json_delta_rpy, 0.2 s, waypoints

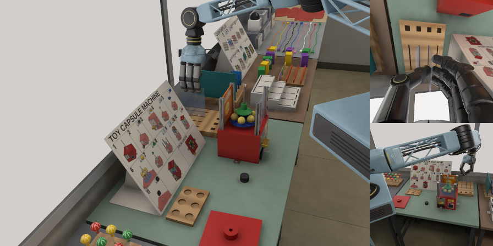R 871 266 182, -15 12 -98, -75 64 19, 0, tips 0 -11 175, 30 9 177, 0 9 178, -30 9 178. Camera -343 672 785, 82 -24 -52, -32 -94 -7

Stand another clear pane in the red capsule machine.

{"arm": {"position": {"x": -24.1, "y": -26.8, "z": 43.6}, "rotation": {"roll": -1.1, "pitch": 0.3, "yaw": 0.0}, "thumb": {"thumb_x": 0.0, "thumb_y": 23.8, "thumb_z": -13.1}, "index": {"index_x": 0.0, "index_y": -11.4, "index_z": -5.2}, "middle": {"middle_x": 0.0, "middle_y": -13.5, "middle_z": -5.7}, "ring": {"ring_x": 0.0, "ring_y": -13.1, "ring_z": -5.6}}}
